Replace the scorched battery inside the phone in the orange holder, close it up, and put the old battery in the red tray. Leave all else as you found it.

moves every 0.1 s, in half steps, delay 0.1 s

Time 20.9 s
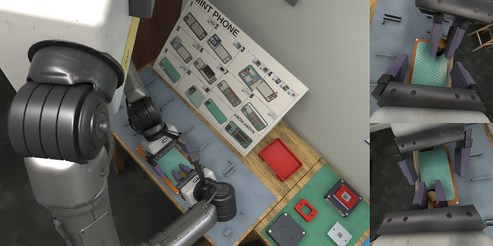C567 R522751316448564557574500567018e484693244 L519752323550568446426500433094e464705423

R517496528 L469472544496500495500
R534500551 L475484541496500495500
R547500569 L482492529
R556500576 L491496513498500499500
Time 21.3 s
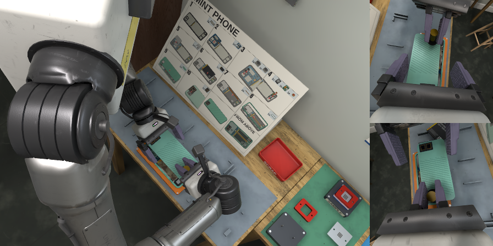C567 R527750324448563557574500567018e491696251 L513746332551565444426500433094e458702432

R554504576 L498498504
R541510559
R526516540
R511512517
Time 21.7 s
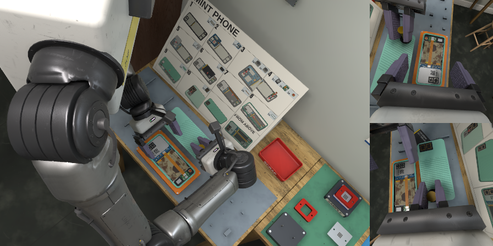C567 R538752339448563557574500567018e501699263 L513746333551565443426500433094e457701433

R504504505
hold
R500500500
hold
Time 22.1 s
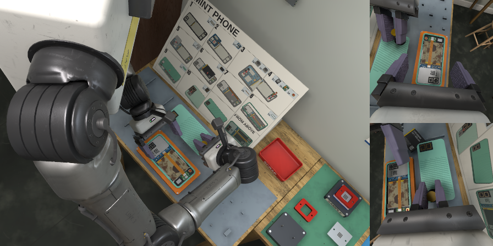C567 R538753339448564557574500567018e501699264 L512746333551565443426500433094e457701433

hold
hold
R501500498
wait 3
R500506500496500498500 L500500500500500500460
R501512498494500494500 L500500500500500500460
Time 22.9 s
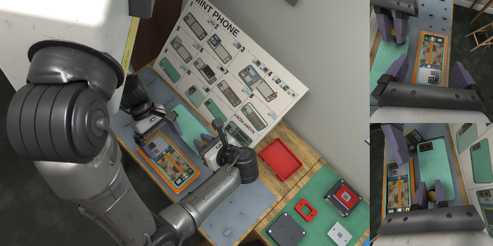C567 R538753339448564557574500567018e501699264 L512746333551565443426500433094e457701433

R501512498494498494500 L500500500500500500460
R501512498494500494500 L500500500498500499460
R502512501 L500500500498500499460
R500514500498500499500 L500500500500500500460
